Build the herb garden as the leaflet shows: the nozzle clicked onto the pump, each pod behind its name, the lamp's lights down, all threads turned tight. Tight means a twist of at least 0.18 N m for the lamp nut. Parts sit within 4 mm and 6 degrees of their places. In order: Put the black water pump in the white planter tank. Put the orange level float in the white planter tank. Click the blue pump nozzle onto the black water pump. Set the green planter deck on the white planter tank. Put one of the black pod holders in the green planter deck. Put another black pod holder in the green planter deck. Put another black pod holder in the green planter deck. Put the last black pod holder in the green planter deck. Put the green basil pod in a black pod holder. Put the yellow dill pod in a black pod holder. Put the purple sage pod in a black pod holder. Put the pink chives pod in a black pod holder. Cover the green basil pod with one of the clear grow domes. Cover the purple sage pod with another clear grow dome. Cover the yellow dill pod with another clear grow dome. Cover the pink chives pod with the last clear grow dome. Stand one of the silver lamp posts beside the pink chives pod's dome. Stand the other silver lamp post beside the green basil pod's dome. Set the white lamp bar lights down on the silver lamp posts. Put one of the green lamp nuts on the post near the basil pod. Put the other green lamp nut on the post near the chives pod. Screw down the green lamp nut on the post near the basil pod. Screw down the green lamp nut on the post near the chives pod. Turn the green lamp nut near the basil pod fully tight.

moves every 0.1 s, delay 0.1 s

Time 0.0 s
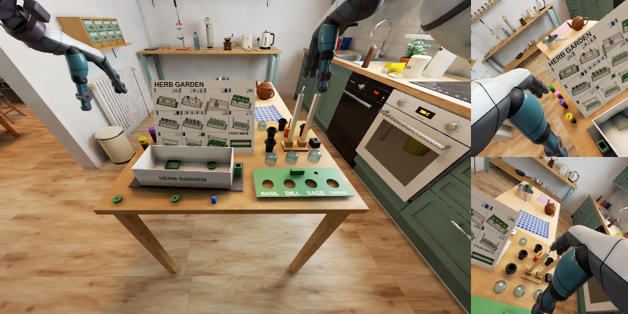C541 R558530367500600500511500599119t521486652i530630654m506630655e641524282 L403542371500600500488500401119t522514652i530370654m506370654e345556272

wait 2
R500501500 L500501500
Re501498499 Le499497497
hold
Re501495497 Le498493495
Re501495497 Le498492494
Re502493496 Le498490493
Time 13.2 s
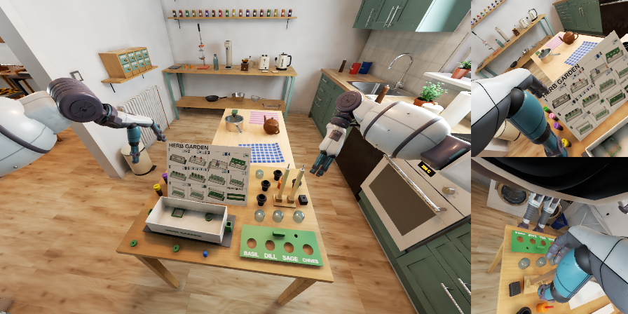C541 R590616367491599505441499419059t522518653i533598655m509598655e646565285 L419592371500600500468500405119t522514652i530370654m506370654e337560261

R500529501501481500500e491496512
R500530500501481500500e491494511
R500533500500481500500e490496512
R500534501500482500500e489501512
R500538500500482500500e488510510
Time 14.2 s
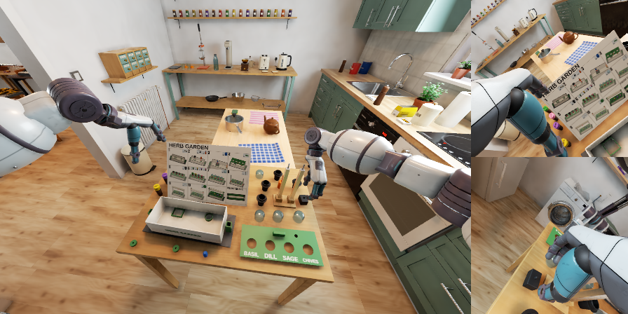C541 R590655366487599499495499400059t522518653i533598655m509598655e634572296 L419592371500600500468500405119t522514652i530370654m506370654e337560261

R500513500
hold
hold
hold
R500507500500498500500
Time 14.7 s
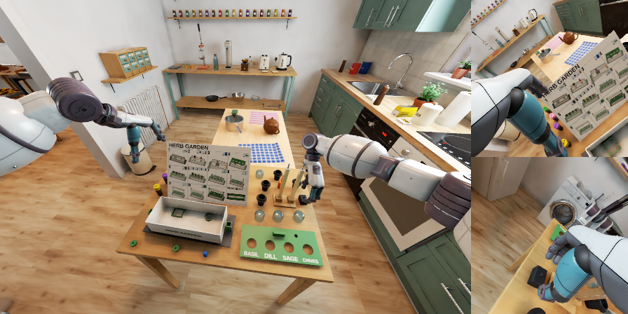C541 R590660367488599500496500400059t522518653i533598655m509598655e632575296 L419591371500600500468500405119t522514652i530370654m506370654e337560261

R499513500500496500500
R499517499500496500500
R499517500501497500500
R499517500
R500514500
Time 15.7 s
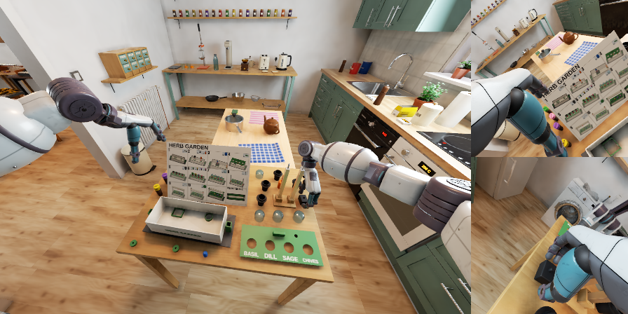C541 R590670367488599500501500400059t522518653i533598655m509598655e629580297 L419591371500600500468500405119t522514652i530370654m506370654e337560261

Rt500505500i500495500m500495500
hold
Rt500504500i500495500m500495500
Rt500504500i500495500m500495500
Ri500495500m500495500
Rt500504500i501495500m500495500
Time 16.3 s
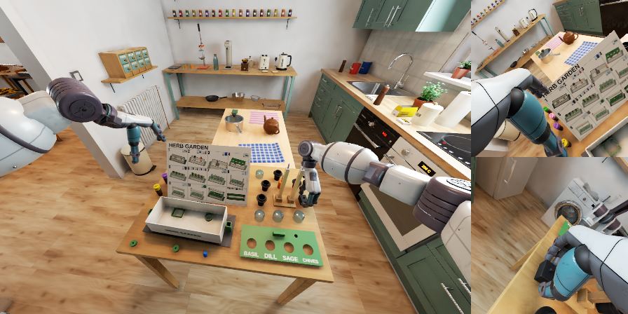C541 R590670366488599500501500400045t522524653i533590655m509590655e629580297 L419591371500600500468500405119t522514652i530370654m506370654e337560261

Rt500504500i500495500m500495500
Rt500501500i500499500m500499500
Rt500511498i499496499m500496498
Rt501522495i499491497m500491496
Rt502529492i499487496m500488495
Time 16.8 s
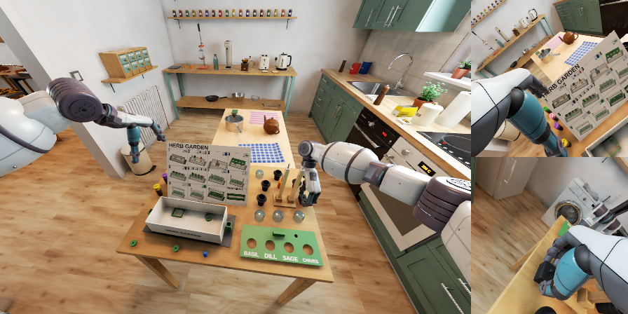C541 R590670366488599500501500400039t521527653i533586654m509586654e629580297 L419591371500600500468500405119t522514652i530370654m506370654e337560261

R500498500t502527493i499487497
R500490500t503528493i499486497m499486496e503492500
R500478500e506487499
R501464500e510482498
R500454499e512480497
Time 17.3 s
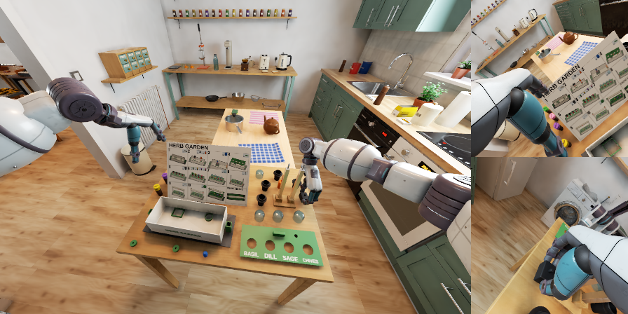C541 R590664367488599500501500400038t522528653i534586654m509586654e630577297 L419591371500600500468500405119t522514652i530370654m506370654e337560261

R500447499500503500500e512478496
R500445500500506500500e512470497
R500445500499509501500e512465497
R500446499499511501500e512471496
R501444500499512501500
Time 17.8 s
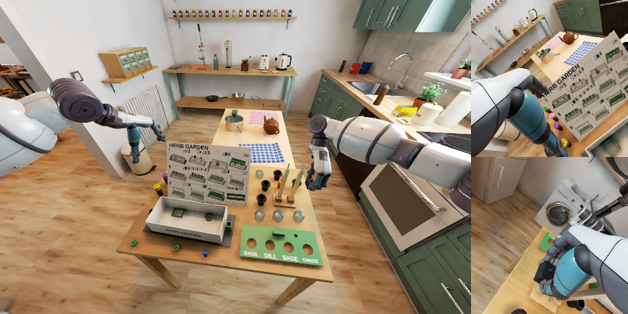C541 R590633366488599502489501401038t522528653i534586654m509586654e639560294 L420592371500600500468500405119t522514652i530370654m506370654e337560261

R500444500499512501500
R500444500500513500500
R497445499500514500500
R489450496499514501500
R477457493499514501500
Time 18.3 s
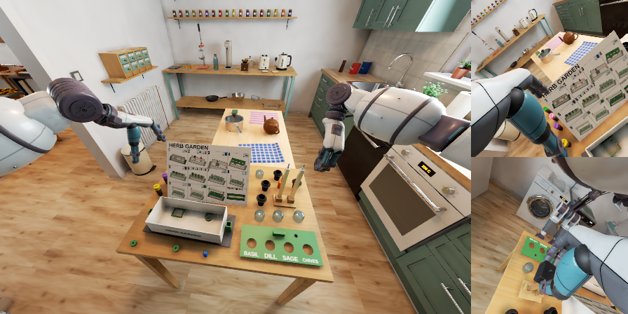C541 R588604366489599505465501406038t522528653i534586654m509586654e644551290 L419592371500600500468500405119t522514652i530370654m506370654e337560262

R463469491500515500500e503489498
R452481489500516500500e501492499
R447492488499516501500e499499501
R445498488500516501500e498502502
R445505489500517501500e497505503
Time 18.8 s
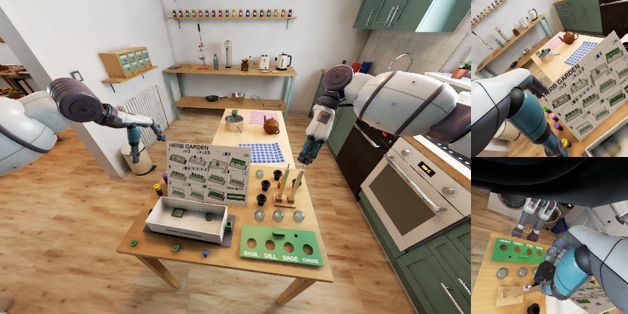C541 R567594361491599507442501419038t522528653i534586654m509586654e644548290 L420592371500600500468500405119t522514652i530370654m506370654e337560262

R445507490500517502500e496505504
R445509490500517502500e495506505
R445511490500517502500e493506507
R445513491500517501500e491505509
R445514492500517501500e489505511
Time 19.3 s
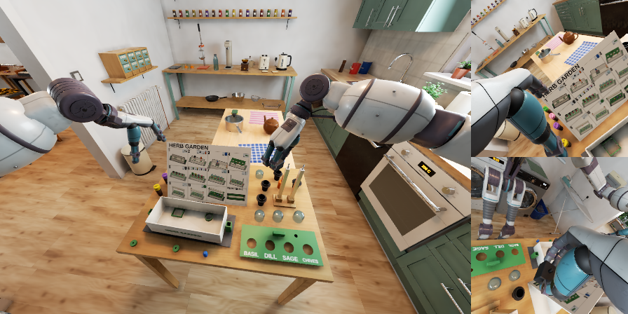C541 R538598356494599509419501441038t522528653i534586654m509586654e641549293 L419592371500600500468500405119t522514652i530370654m506370654e337560262

R445515493501517502500e487505512
R445515493501517502500e485504514
R445515493501516501500e482503516
R445517493501516501500e479502518
R445516495501515501500e476500519
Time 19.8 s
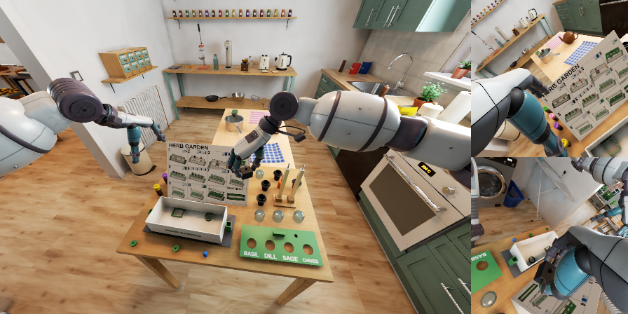C541 R509605352497599511405501468038t522528653i534586654m509586654e633551301 L419592371500600500468500405119t522514652i530370654m506370654e337560262

R446518495501515501500e473500521
R446518495501514501500e469500522
R446518495501514501500e466500522 L500500500
R446518496501513501500e462501522
R446521496501512501500e459504522
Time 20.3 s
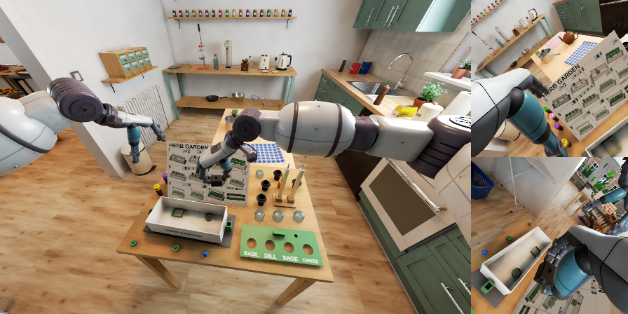C541 R478615349501599511400501497038t522528653i534586654m509586654e612550315 L419592371500600500468500405119t522514652i530370654m506370654e337560262

R447522497501512501500e457508521
R447522498501511501500e455511519
R448524499502509501500e453515517
R449526499502506501500e453518514
R451530499501503501500e453522511
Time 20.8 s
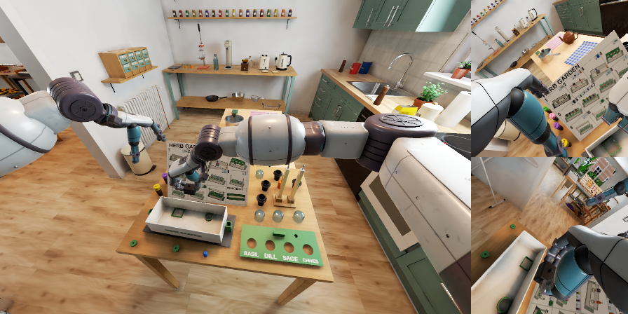C541 R454625348502599511401501515038t522528653i534586654m509586654e593553324 L419592371499600500468500405119t522514652i530370654m506370654e337560262

R454533499e455524508
R462538500e462527504
R472541501e470527500
R485536501
R495527500
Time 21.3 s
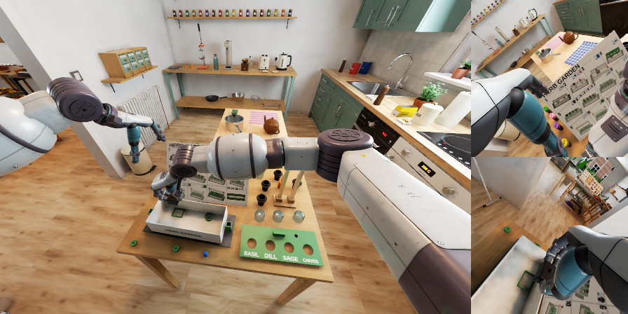C541 R434645348502599511401500516038t522528653i534586654m509586654e571568327 L420592371500600500468500405119t522514652i530370654m506370654e337560261

R500515500
R500505499501500500500
hold
hold
R500501500
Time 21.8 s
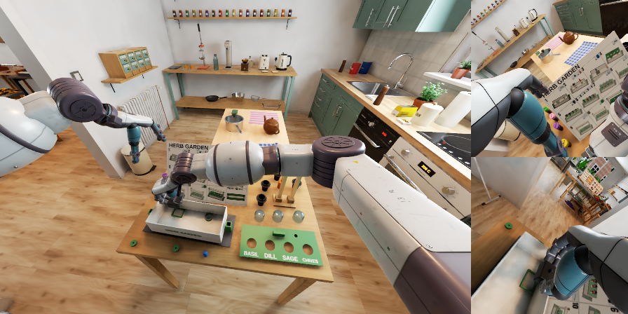C541 R434649348502599512401500516038t522528653i534586654m509586654e570570327 L420592371500600500468500405119t522514652i530370654m506370654e337560262

hold
Rt504528493i498486497
hold
R500500500
hold
hold
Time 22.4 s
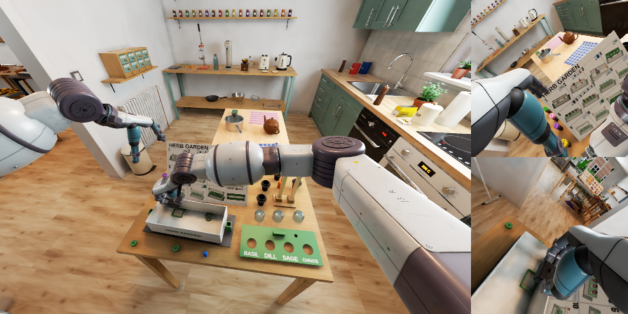C541 R434649348502599512401500516038t523528653i534586655m509586654e570571326 L419592371500600500468500405119t522514652i530370654m506370654e337560262

R500508501
R499517501500499500500
R499523500
R499524501
R500523500e497511498
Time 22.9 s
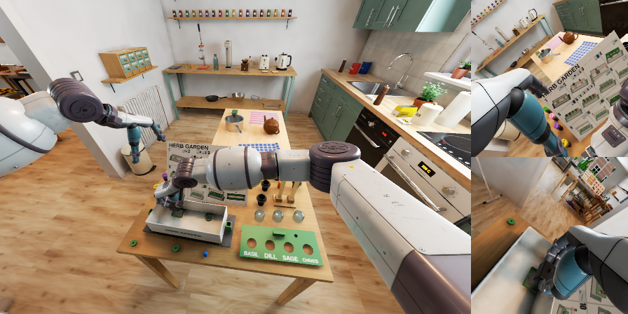C541 R433656348502599512401500515038t523528653i534586655m509586654e569574326 L420592371500600500468500405119t522514652i530370654m506370654e337560262

R500519500
R500511500
R500504500
Rt501528493i498485496m500487496
hold
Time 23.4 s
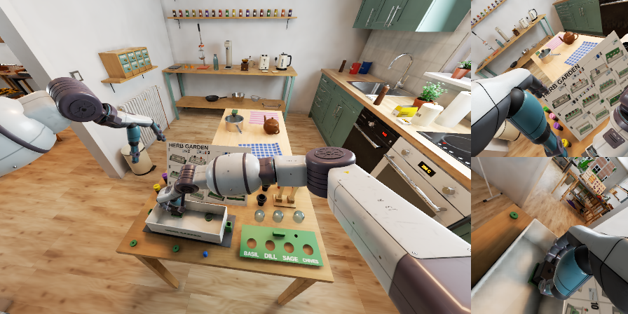C541 R433663348502599512401500515038t523528653i533586655m509586654e568578325 L419591371500600500468500405119t522514652i530370654m506370654e337560261

hold
hold
hold
R500499500
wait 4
R499500500501500500500
R499501500502499500500
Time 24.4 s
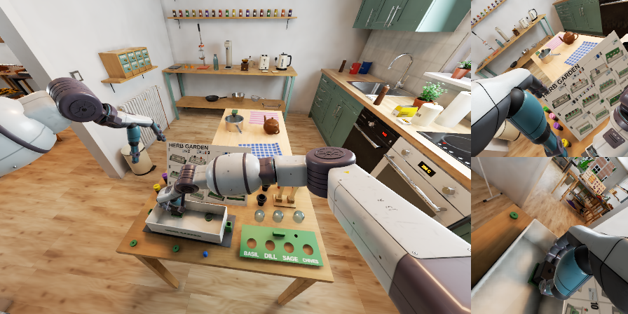C541 R433663348502599512401500515038t522528653i533586655m510586654e568578325 L419591371500600500468500405119t522514652i530370654m506370654e337560261

R500503500
R500504500
R500505500
R500505500
R500505500
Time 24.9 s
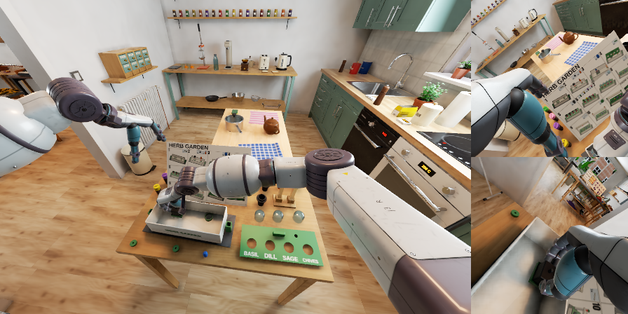C541 R433665348502599514401500515038t522527653i533586655m510586655e567580324 L419591371500600500468500405119t522514652i530370654m506370654e337560261

R500505500
R500505500
R500504500
hold
hold
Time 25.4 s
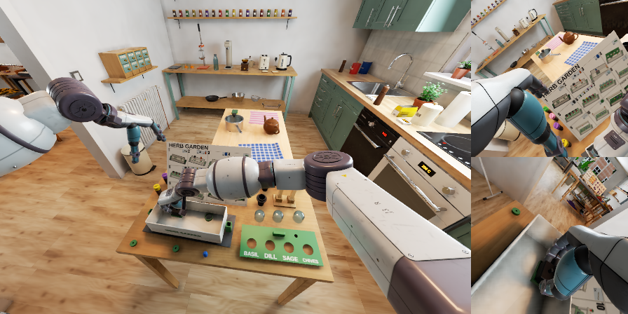C541 R433667348502599514401500515039t522526653i533586655m509586655e567581324 L419591371500600500468500405119t522514652i530370654m506370654e337560262

R500502500t501521495i499489498m499490497
Rt500507499i500496499m500497499
Rt500499500i500501500m500501500
R500501500
Ri500501500m500501500
R500501500t501500500i500501500
Rt500498500i500503500m500503500
Rt500494500i500507500m500508500
Ri500505500m500507500
Rt500498500i500503500m500503500
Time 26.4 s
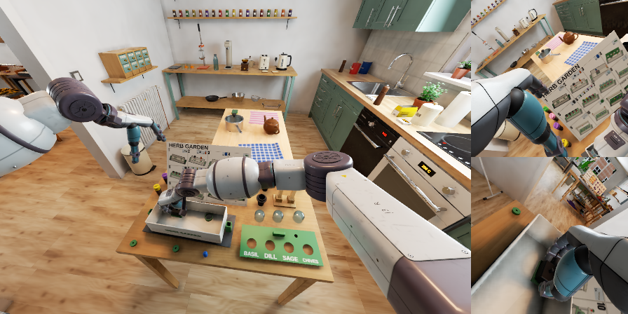C541 R433667348502599514401500515048t522523653i533591655m509591655e567581324 L419591371500600500468500405119t522514652i530370654m506370654e337560261

Rt500501500
hold
R500498500
R500489500t499501500
R500479500
R502467501e506478505
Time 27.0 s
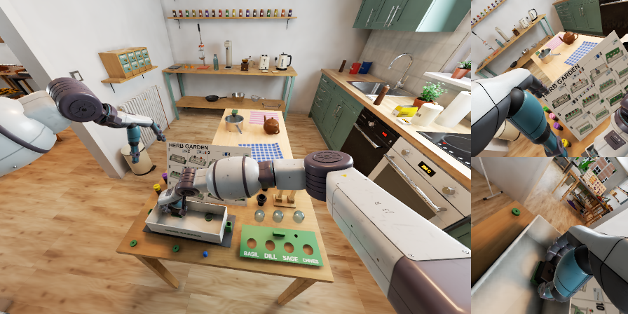C541 R433664348502599514401500515052t522522653i533594655m509594655e568579324 L419591371500600500468500405119t522514652i530370654m506370654e337560261

R507460502e511472506
R520458506500497500500e522468505
R533463509499493500500
R542467513499491500500
R546472514499490500500
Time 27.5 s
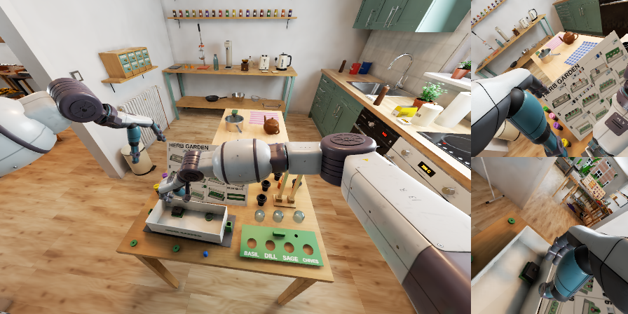C541 R443644351501599514400499508052t521522653i533594655m509594655e581564326 L420592371500600500468500405119t522514652i530370654m506370654e337560261

R548478514499489500500
R549480515499488500500e539488489
R550481516499487499500
R551482516499486499500
R551485516499486499500
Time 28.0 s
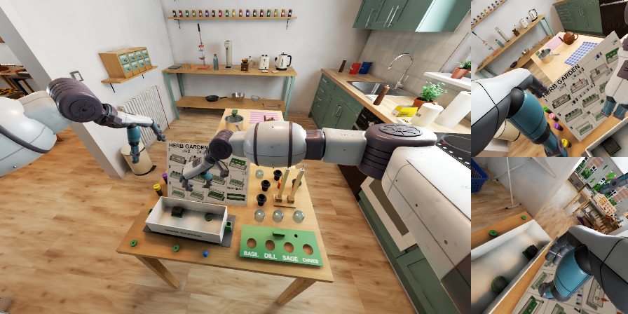C541 R469633359498599514401500487052t521522653i533594655m509594655e602559320 L419592371500600500468500405119t522514652i530370654m506370654e337560261

R552486516499486499500e529502487
R552486516499486499500e525500487
R552488516499486499500e521500488
R552487517499485500500e518499490
R552490517499485499500e515499492
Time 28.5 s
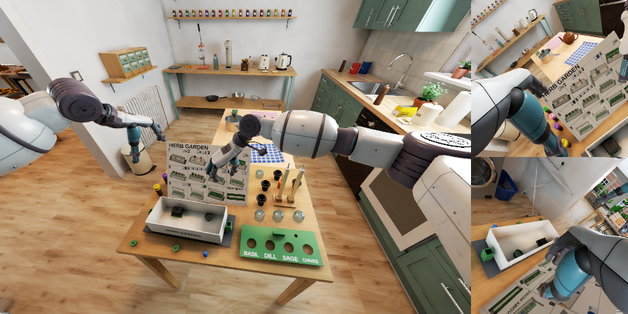C541 R496625367494599513408500462052t521522653i533594655m509594655e615560313 L419591371500600501468500405119t522514652i530370654m506370654e337560262

R552490517499486499500e513498493
R552489517499486499500e510495494
R553492517499487499500e509495495
R553493517499487499500e507495496
R553494517499488498500e505495497
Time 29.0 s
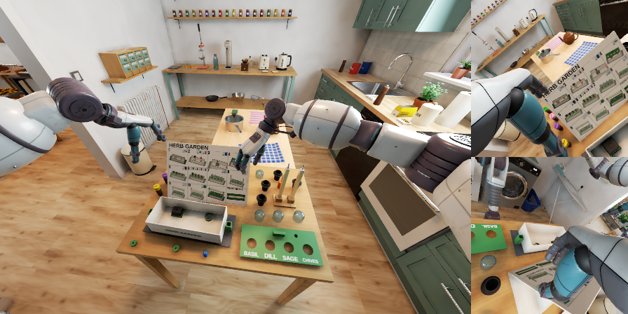C541 R523619376491599510420499439052t521522653i533594655m509594655e622558309 L419591371500600500468500405119t522514652i530370654m506370654e337560261

R553495518500488498500e504494498
R553498518500489499500e503495499
R553501517500490499500e502497499
R552506517500493499500e501498499
R549514516500495498500e499502500
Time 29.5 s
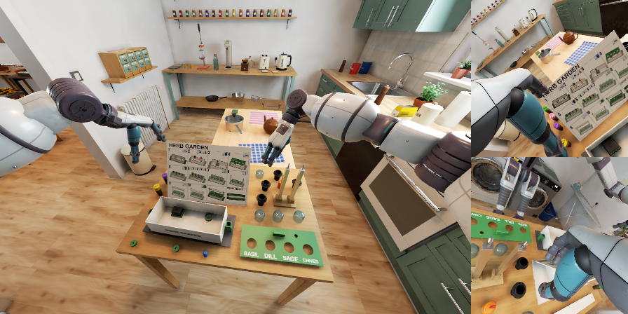C541 R551617385490599508434499425052t521522653i533594655m509594655e624556307 L419591371500600500468500405119t522514652i530370654m506370654e337560261

R539528513e497509501
R527540510e496516501
R513550505e493521502
R504554502500500499500e491523502
R501553501e490523502
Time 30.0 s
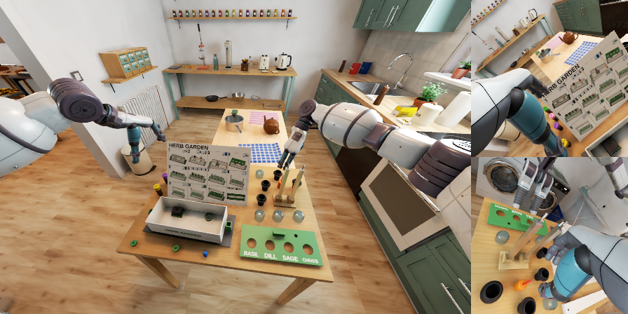C541 R565636390490599507437499423052t521522653i533594655m509594655e621565308 L419592371500600500468500405119t522514652i530370654m506370654e337560261

R500550500e490523502
R500538500e491518501
R500525500e494511500
R500512500
R500506498
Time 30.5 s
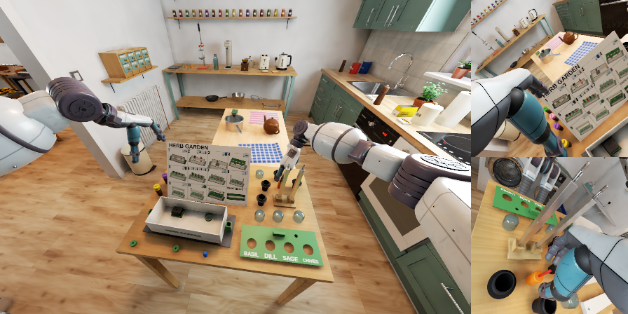C541 R566655390491599508437500423052t521522653i533594655m509594655e617572308 L419591371500600500468500405119t522514652i530370654m506370654e337560261

R500500500
hold
R500501500t500502500i500498500m500498500
R499508500
R499515500t501511498i500494499m499494498
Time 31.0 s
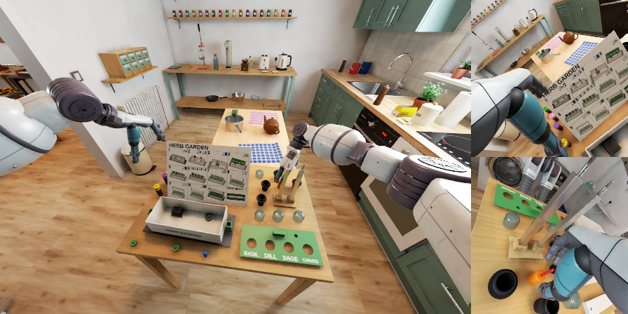C541 R566657390491599508437500423051t521522653i533594655m509594655e617573309 L419591371500600500468500405119t522514652i530370654m506370654e337560261

R499519499t500502500i500498500m500498500
R500519500t500507499i500496499m500496499
R500519500t500497501i500501501m500501501
R500516500i500501500
R500508500
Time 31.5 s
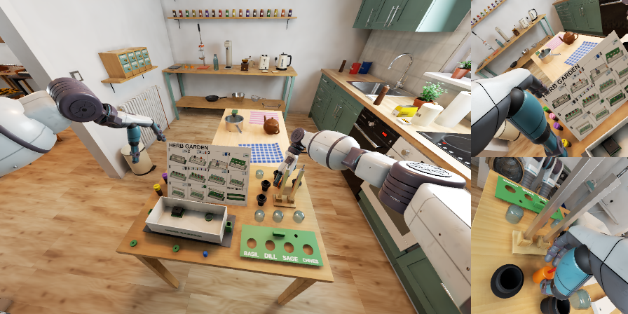C541 R565666389491599507437500423039t522529653i533589654m509589654e614578309 L419591371500600500468500405119t522514652i530370654m506370654e337560261

Rt500498500
hold
hold
hold
R500501500
hold
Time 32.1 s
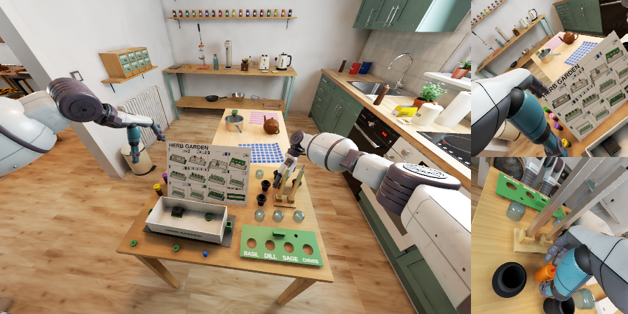C541 R565668390491599508437500423045t522525653i533590654m509591655e613579309 L419591371500600500468500405119t522514652i530370654m506370654e337560261

R500501500
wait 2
Rt500504500i500498500m500496500
Rt500505500i500496500m500495500
Rt500505500m500494500
Rt500504500i500496500m500494500
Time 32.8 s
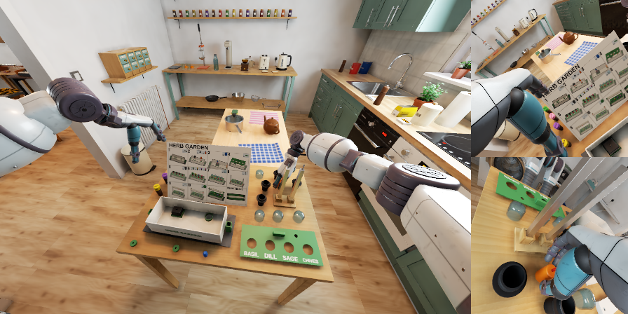C541 R565668390491599508437500423037t522529653i533588654m509586655e613579309 L419591371500600500468500405119t522514652i530370654m506370654e337560261

Rt500504500i500496500m500494500
Rt500504500i500496500m500494500
Rt500504500i500496500m500494500
Rt500504500i500496500m500494500
Rt499499500i500496500m500499499
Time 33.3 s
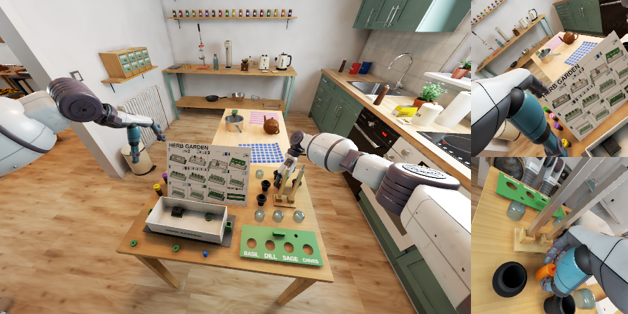C541 R565668390491599508437500423025t522534653i533582654m509578655e613579309 L419591371500600500468500405119t522514652i530370654m506370654e337560261

Ri500496500m500500499
Ri500496500
Rt500505499i500501500m500498499
Rt501512497i500498499m500495498
Rt502514497i499497499m500494498
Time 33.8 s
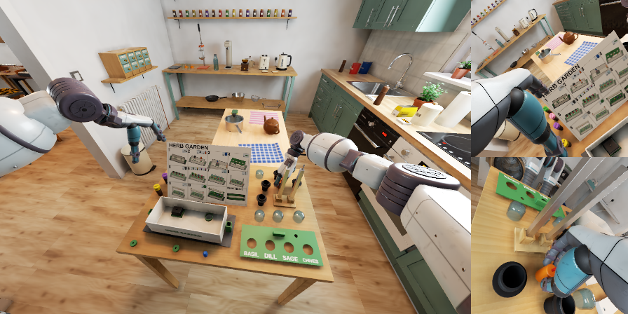C541 R565668390491599508437500423024t521533653i534578655m509577654e613579309 L419591371500600500468500405119t522514652i530370654m506370654e337560261

R500495500i499495498e502495501
R500486500t501510498e505490500
R500473500e511485498
R500461499500502501500e515481496
R500452499500504501500e518478494
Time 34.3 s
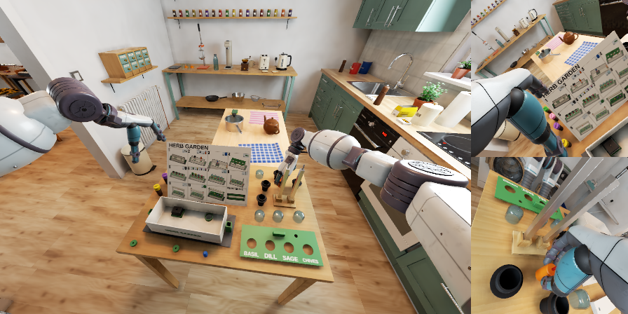C541 R565662389491599508437500423021t522536653i533578654m509577654e615576309 L419591371500600500468500405119t522514652i530370654m506370654e337560261

R499446501501505501500t501512497i499495499m499493498e519476494
R493450499501506501500t501511497m499494498e518479493
R482454495501507501500t501512497e517482493
R470459490501508501500t501514496i499494498m500493497e515485492
R461471484502509502500t501510498i500495499m500494498e513490492
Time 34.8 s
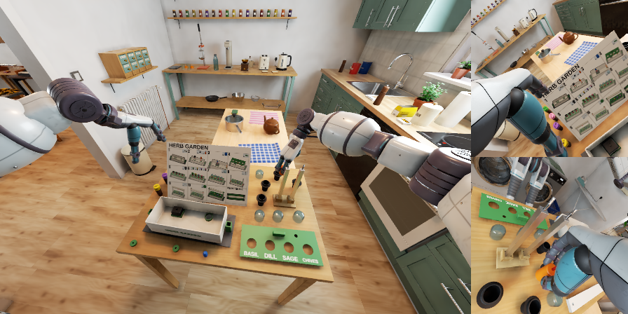C541 R562636389491599511429501429021t522536653i533579654m509576654e625564305 L419591371500600500468500405119t522514652i530370654m506370654e337560261

R456481480502509502500t501512497i500494498e511495492
R454488478502510502500t501514497m500493497e509498493
R452495476502510502500t501515496i499493498m500492497e506501495
R451498475502510502500e504502496
R452500475502510502500t501515496e502502498
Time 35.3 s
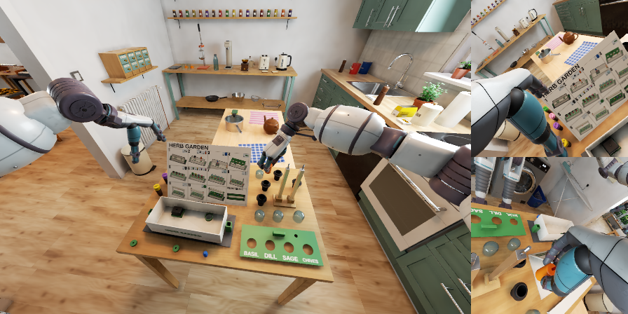C541 R536626377492598517417503444021t522536653i534578654m509576654e631561302 L419592371500600500468500405119t522514652i530370654m506370654e337560262

R452503474502510502500e500502500
R452505474502510502500e497502502
R452507474503510502500e494501504
R452509474503510501500e491501507
R452511473503510501500e488501510
